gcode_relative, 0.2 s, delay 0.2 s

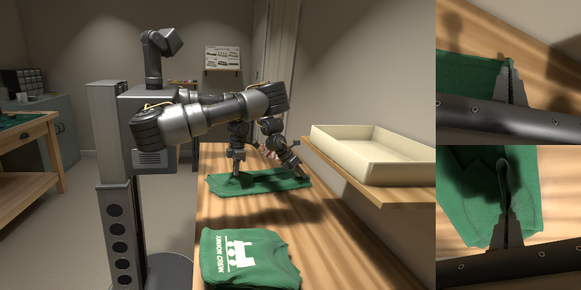R 379 16 87, 0 0 -100, 10 -100 0, 3. L 707 27 55, 67 -17 -73, 2 -97 25, 3. Base. Camera 180 -932 566, 11 93 -34, 99 -11 2

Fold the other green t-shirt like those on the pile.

T1 G91 G1 X-2.0 Y18.8 Z-7.6 A0.0 B0.0 C0.0 S0.0
T2 G91 G1 X-0.7 Y8.0 Z-3.5 A-1.7 B0.6 C0.7 S1.9
